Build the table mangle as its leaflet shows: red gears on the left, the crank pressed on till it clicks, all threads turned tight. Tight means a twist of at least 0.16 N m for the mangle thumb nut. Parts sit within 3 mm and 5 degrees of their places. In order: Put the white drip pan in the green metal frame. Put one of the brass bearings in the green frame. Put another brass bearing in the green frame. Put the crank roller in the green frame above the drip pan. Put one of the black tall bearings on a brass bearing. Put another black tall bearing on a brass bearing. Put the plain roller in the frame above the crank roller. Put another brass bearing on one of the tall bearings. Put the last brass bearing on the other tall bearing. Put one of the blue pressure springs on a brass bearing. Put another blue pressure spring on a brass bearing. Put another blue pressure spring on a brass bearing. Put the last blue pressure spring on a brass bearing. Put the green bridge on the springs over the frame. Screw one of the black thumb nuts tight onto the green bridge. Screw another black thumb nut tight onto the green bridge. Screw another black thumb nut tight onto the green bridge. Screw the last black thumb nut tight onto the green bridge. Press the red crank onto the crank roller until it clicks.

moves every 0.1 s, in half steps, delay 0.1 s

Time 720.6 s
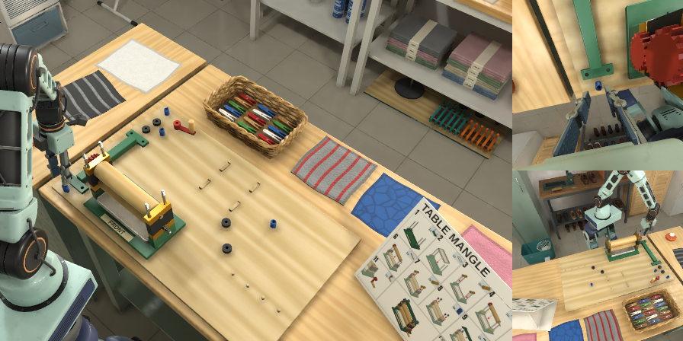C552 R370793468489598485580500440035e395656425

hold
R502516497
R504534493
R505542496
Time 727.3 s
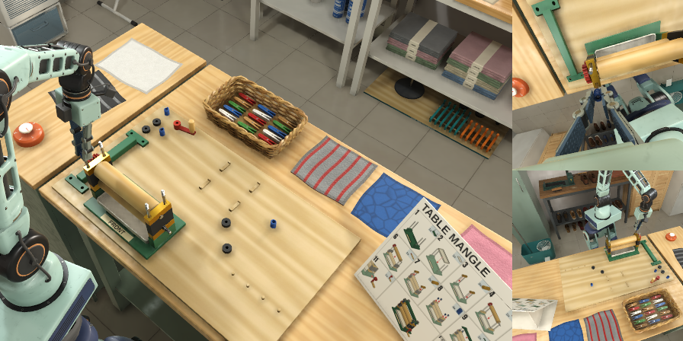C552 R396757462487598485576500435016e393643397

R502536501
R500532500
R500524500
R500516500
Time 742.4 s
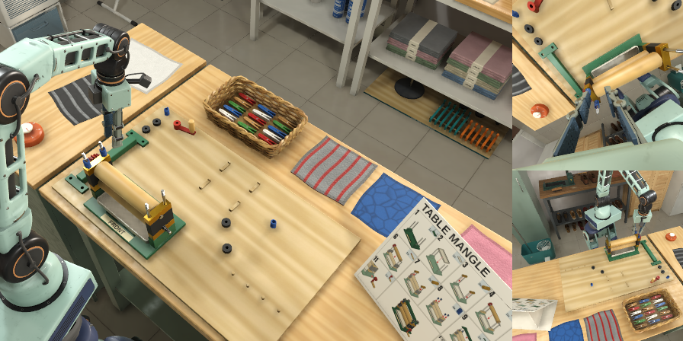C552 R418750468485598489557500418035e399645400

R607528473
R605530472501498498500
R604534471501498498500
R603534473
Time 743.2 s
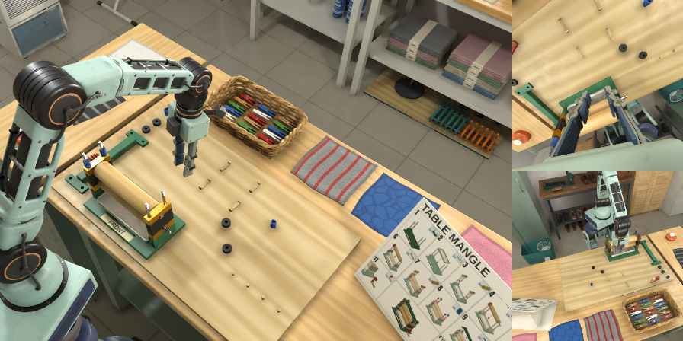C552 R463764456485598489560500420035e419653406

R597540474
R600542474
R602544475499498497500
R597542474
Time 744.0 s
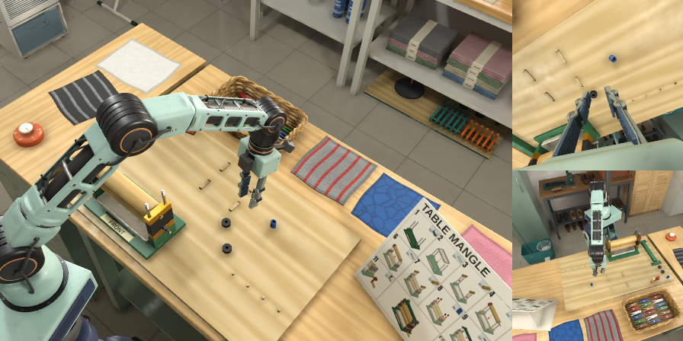C552 R506783445485598488561500421035e446675411

R569542483
R553536485
R535528493
R518520497
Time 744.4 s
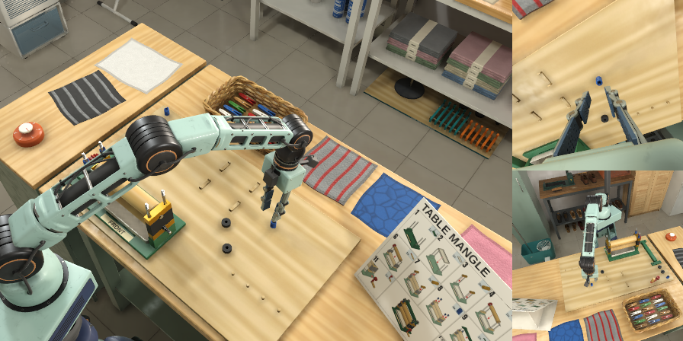C552 R520792441485598489562500421035e457690411

R507510500
R503502499501498498500
hold
hold
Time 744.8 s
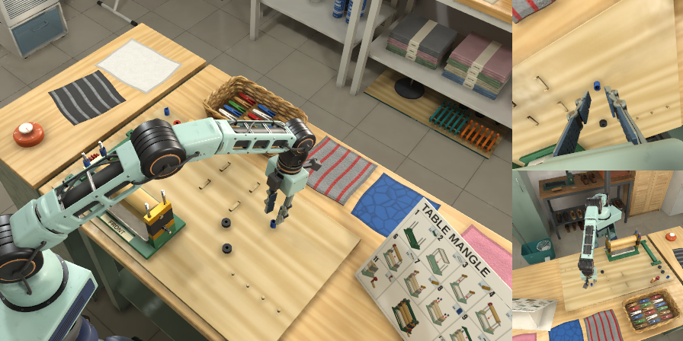C552 R522794441486598489562500422035e459693411

R500516500
R501534498497500501500
R501544498
R500540500
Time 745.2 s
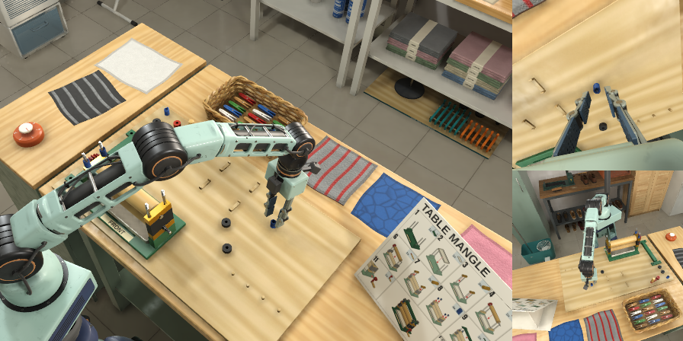C552 R522799441485598488562500422035e460696412

R500532500
R500522500
hold
R501502498
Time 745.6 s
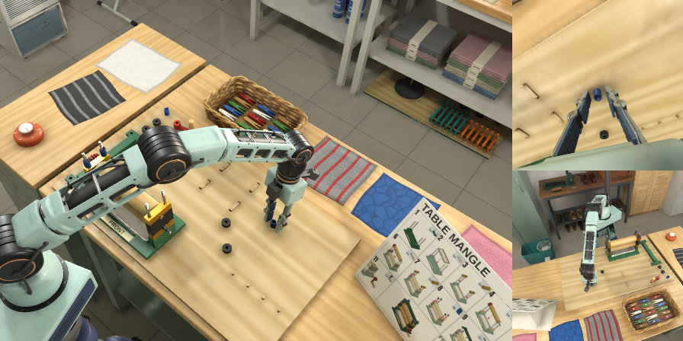C552 R522804441486598488562499422035e461699413

R501500498500500500475
R500500500
hold
hold
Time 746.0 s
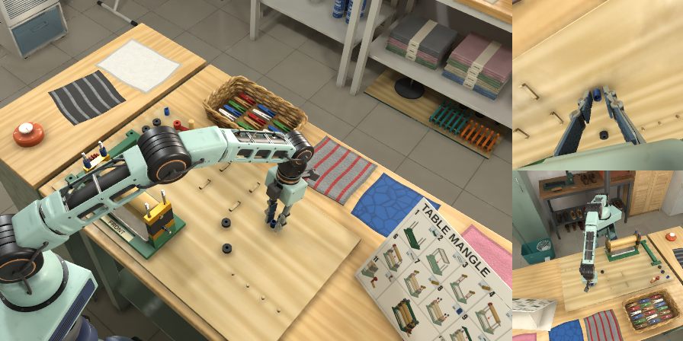C552 R522804441486598488562499422021e461699413

hold
hold
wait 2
R500482500
R498460499
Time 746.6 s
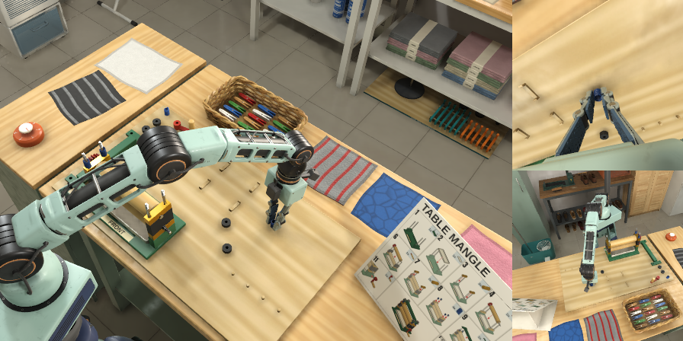C552 R522804441486598488562499422016e461699413

R485432498
R469416498500502500500
R448412497
R431420494499502502500
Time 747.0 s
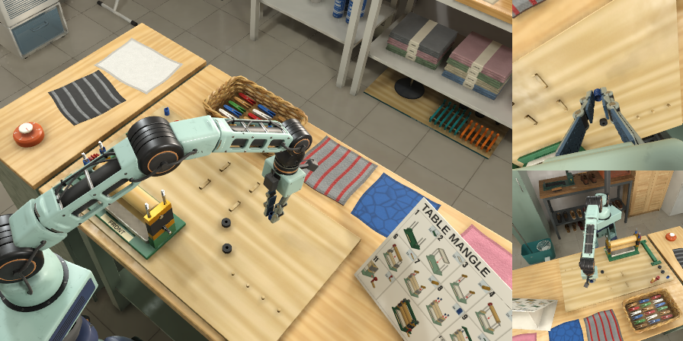C552 R519791441486598488562499421016e456688411

R421426492
R417434494499502502500
R413438494
R408440494501502503500
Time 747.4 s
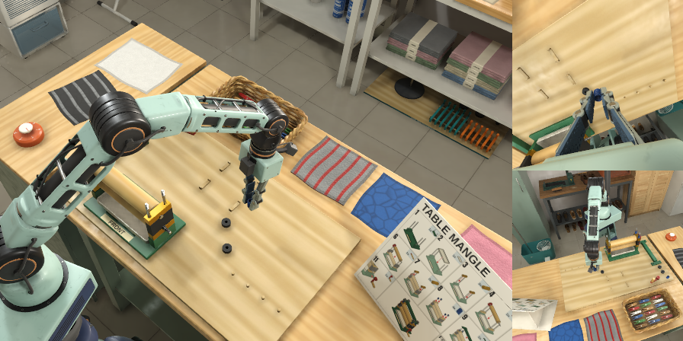C552 R503775439487598488561499421016e443669407

R406444493501504503500e435440468
R406446493
R406448493498502503500
R404450496498502503500
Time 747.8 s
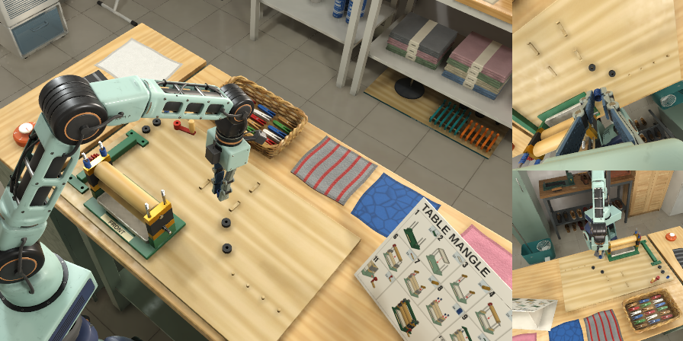C552 R483763437487598489559499419016e427655400

R409454497
R414458495501502503500
R429466494
R442474496499502502500
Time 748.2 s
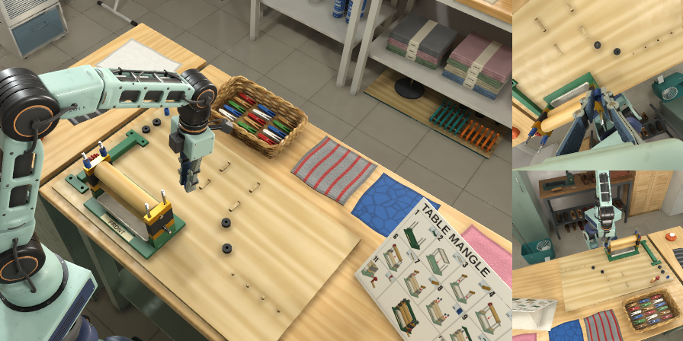C552 R464752436486598489558499419016e411646394

R460482497499502502500
R475490499
R488496500
hold
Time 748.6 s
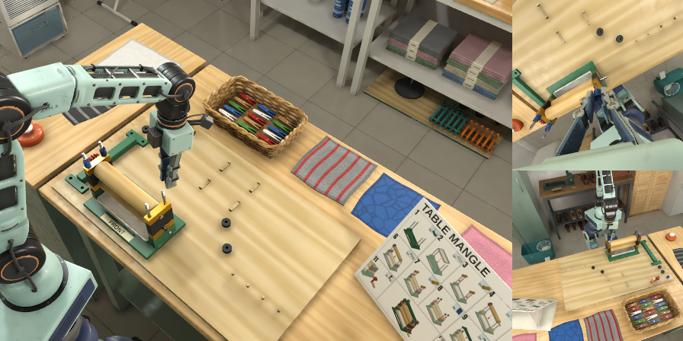C552 R454748435485598489557499418016e403644389

hold
hold
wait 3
R498502499
R497504498
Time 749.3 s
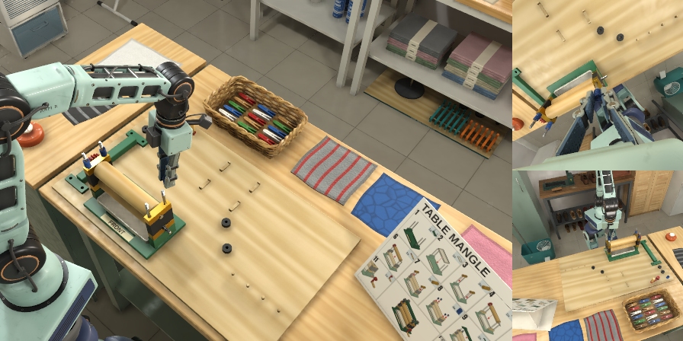C552 R454748435485598489557499418016e403644390

R493506496
R492506498
R492506498
R493508496
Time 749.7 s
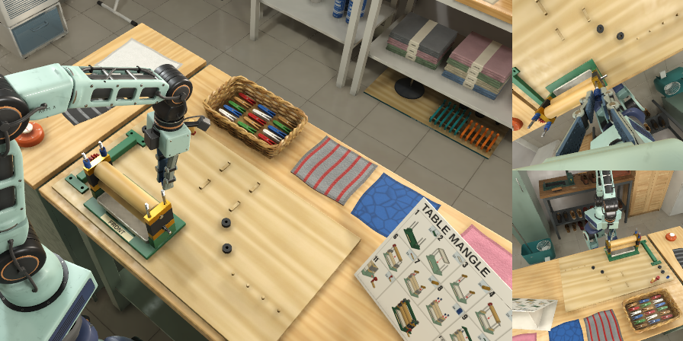C552 R453749435485598489557499418016e402644389

R493508496499500502500
R495508497
R497508498
R497510498
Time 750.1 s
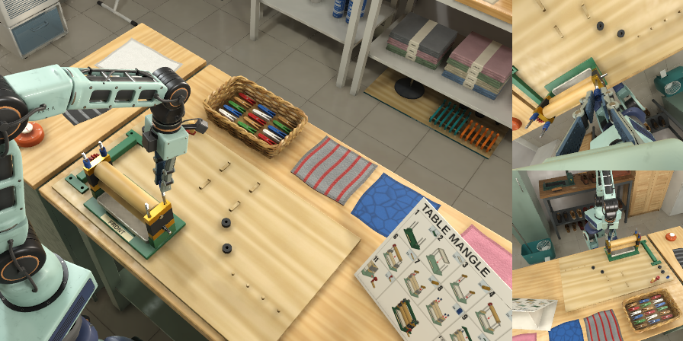C552 R451751434484598488557499418016e402643389

R498510499
R500510500
R500510500
R500510500
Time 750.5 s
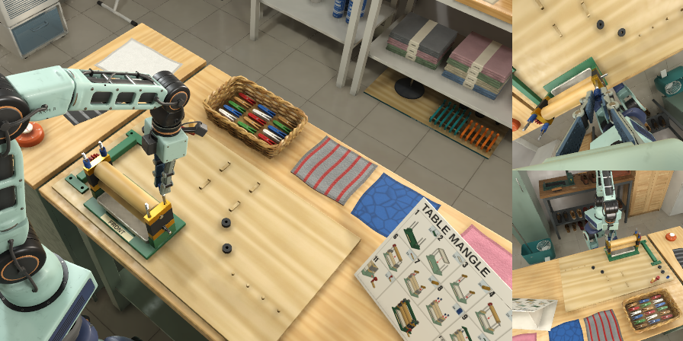C552 R451753434484598488557499418016e403644390

R500510500
R500510500
R500510500
R500512500
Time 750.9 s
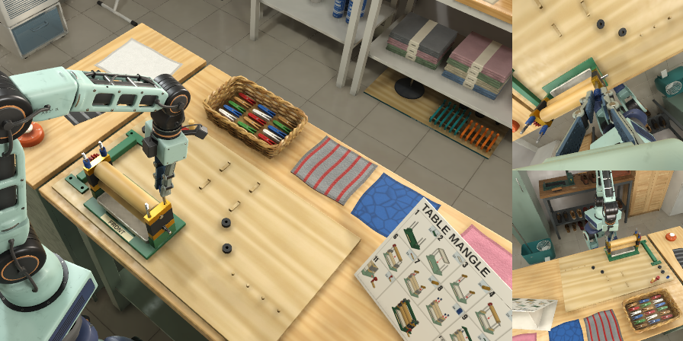C552 R451755434484598488557499418016e404644390

R500510500
R500508500
R500506500
R500504500
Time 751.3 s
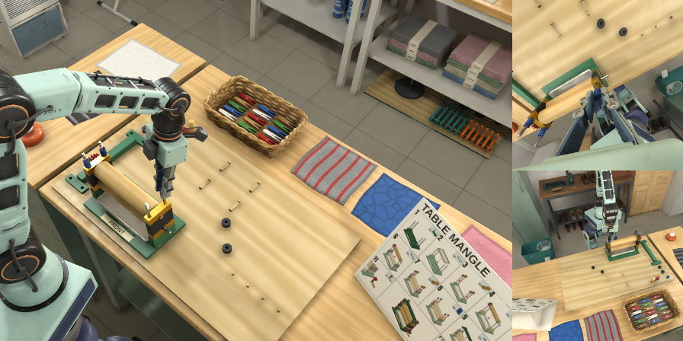C552 R451757434484598488557499418016e404644391

hold
hold
R500514500
R502530501
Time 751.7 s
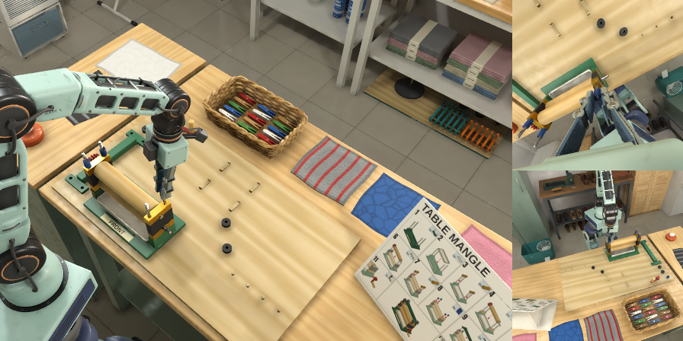C552 R451758434484598488557499418016e405644391

R502536501
R500532500
R500524500
R500516500
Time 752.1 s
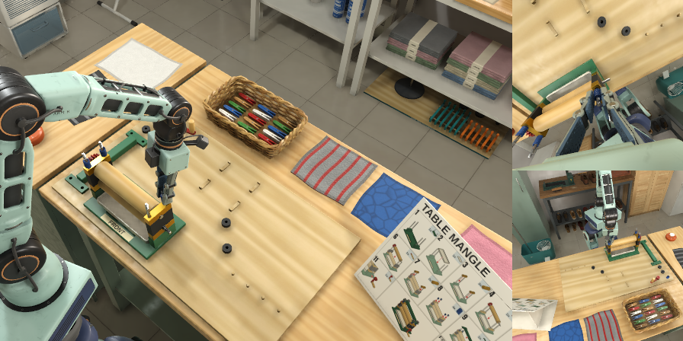C552 R451765434484598488557499418016e408645393

R500508500
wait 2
R500502500
R500500500500500500512
hold
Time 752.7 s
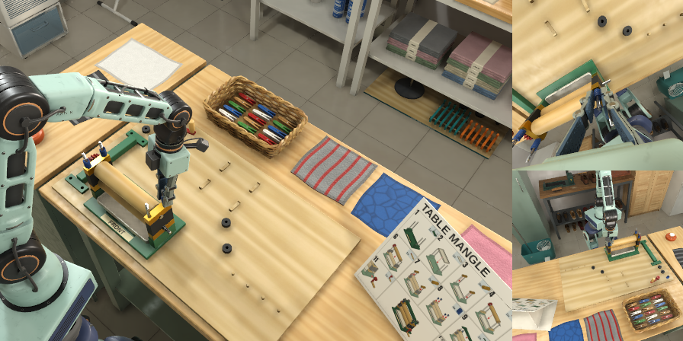C552 R451766434484598488557499418016e409646394

hold
hold
hold
hold
R500480500
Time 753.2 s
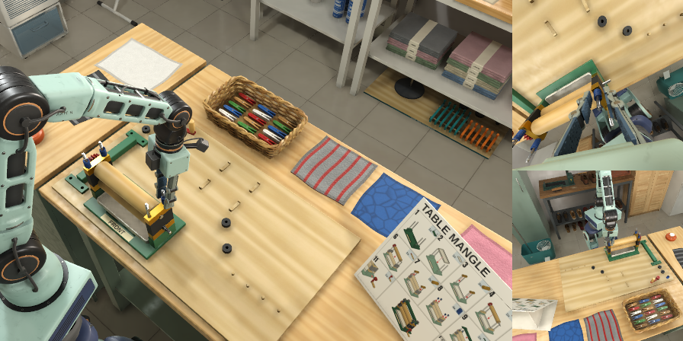C552 R451766434484598488557499418029e408646394

R500458500
R500440500
R499432502
R499442506500504500500
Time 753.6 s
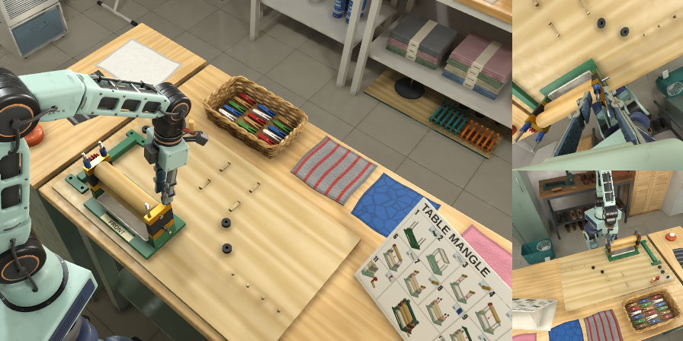C552 R451759434484598489557499418029e405644391

R496460519500510500507
R494480545500520500500
R489496573500532500500
R488510591502540501500
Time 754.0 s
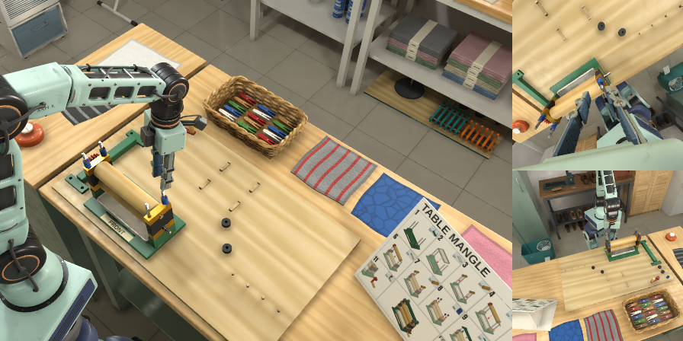C552 R450749441484598490548499412036e404644392

R487520604502546501500
R487528604502546501500
R486532606503546499500
R487534604501546498500
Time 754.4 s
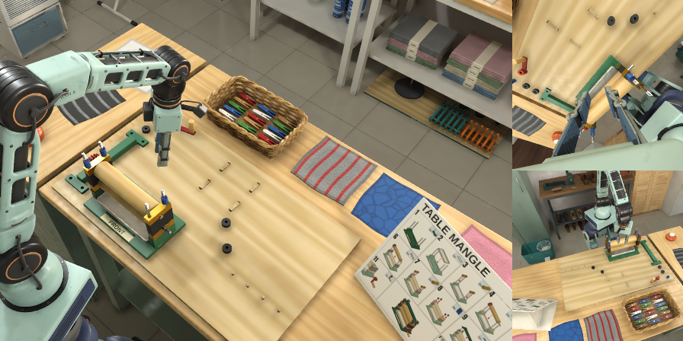C552 R447754463481598496516499401036e411649404

R485536603503546499500
R487538604503546499500
R488538602503546499500
R488540602503546499500e513536557
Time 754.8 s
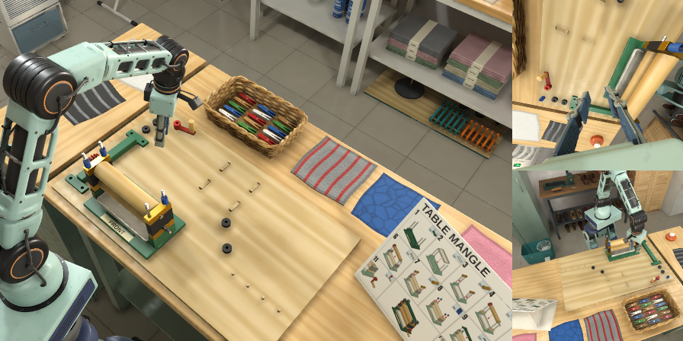C552 R443762485482598502481498402036e414657417

R487542599503546499500e509540559
R487542599501546498500e501544561
R487542599501544498500
R488544602504544498500
